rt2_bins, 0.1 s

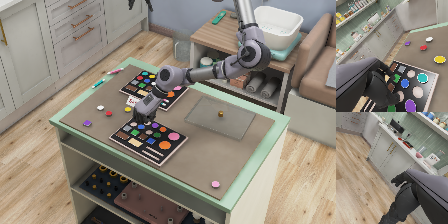R 544 -326 103, 0 0 -100, 100 0 0, 96, tips 15 -12 123, 26 105 124, 5 106 125, -16 106 122, -40 102 103. L 288 524 77, -2 -2 -100, -78 -62 3, 21, tips 14 -21 124, 23 -71 126, 5 -44 72, -11 -40 64, -27 -38 58. Base. Camera -82 1749 1222, 17 -74 -65, -97 -23 0

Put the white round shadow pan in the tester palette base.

0 128 128 128 128 128 128 0 128 128 128 128 128 128 128 128 128 128 128 128 128 128 128 146 121 129 129 128 125 198 128 128 128 128 128 128 128 128 128 128 128 128 128 128 128 128 128 128
